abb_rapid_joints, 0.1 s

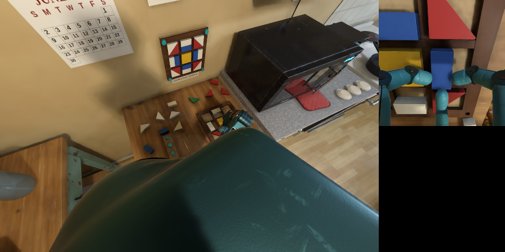R joints 86 20 94 23 -82 150, 158 -443 31, 2 5 -100, -62 78 3, 25, tips 0 -25 137, 21 12 137, -12 7 133. Torso joints 726. Base. Head -46 62. Camera 74 -46 742, 32 -33 -89, -72 -69 0
MoveAbsJ [85.8,19.7,93.9,22.5,-82.2,150.0], vmax, fine, tool0;
g_MoveTo 25.4;
Set_thumb [0.0,-24.7,137.2];
Set_index [20.9,12.1,137.1];
Set_middle [-12.2,7.1,132.7];
Set_torso [726.5];
Set_base [0.0,0.0,0.0];
Set_head [-46.2,62.4];

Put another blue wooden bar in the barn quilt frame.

MoveAbsJ [85.1,18.3,95.1,21.5,-80.1,149.4], vmax, fine, tool0;
g_MoveTo 10.2;
Set_thumb [0.0,-16.7,132.2];
Set_index [10.9,5.1,130.1];
Set_middle [-11.2,6.0,131.7];
